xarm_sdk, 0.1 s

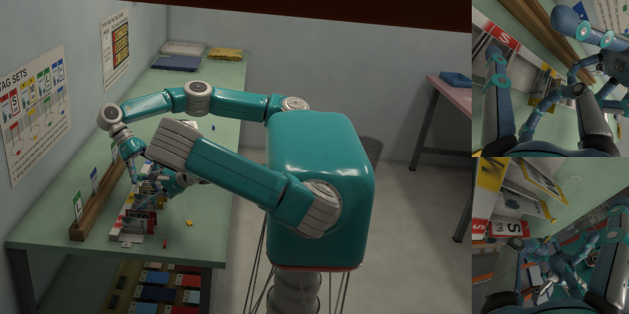R 473 -57 121, -65 34 -68, -72 0 69, 12, tips 0 -13 112, 96 0 109, 0 13 111, -93 0 111. L 459 -34 96, 71 -38 -59, 64 0 77, 0, tips 0 5 110, 87 0 116, 0 -6 110, -84 0 117. Base. Camera 218 1046 788, 1 -89 -46, -100 -5 8
right.set_servo_cartesian([473.3, -56.6, 121.4, 134.4, 14.2, -103.9])
right.set_gripper_position(82)
right.move_thumb(0.0, -13.0, 111.6)
right.move_index(95.8, 0.0, 108.6)
right.move_middle(0.0, 12.6, 110.8)
right.move_ring(-93.1, 0.0, 111.3)
left.set_servo_cartesian([459.1, -34.1, 96.3, 127.4, 13.9, 72.3])
left.set_gripper_position(0)
left.move_thumb(0.0, 5.4, 110.4)
left.move_index(87.5, 0.0, 115.8)
left.move_middle(0.0, -5.8, 110.0)
left.move_ring(-83.9, 0.0, 117.1)
base.move(0.0, 0.0, 0.0)

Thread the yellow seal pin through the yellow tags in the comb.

right.set_servo_cartesian([472.1, -55.9, 118.3, 134.3, 14.0, -104.0])
right.set_gripper_position(84)
right.move_thumb(0.0, -12.7, 111.7)
right.move_index(95.8, 0.0, 108.5)
right.move_middle(0.0, 12.7, 110.7)
right.move_ring(-95.9, 0.0, 108.6)
left.set_servo_cartesian([459.2, -34.4, 96.2, 127.4, 13.9, 72.3])
left.move_thumb(0.0, 3.9, 109.3)
left.move_index(89.0, 0.0, 114.6)
left.move_middle(0.0, -4.0, 108.8)
left.move_ring(-84.4, 0.0, 117.1)
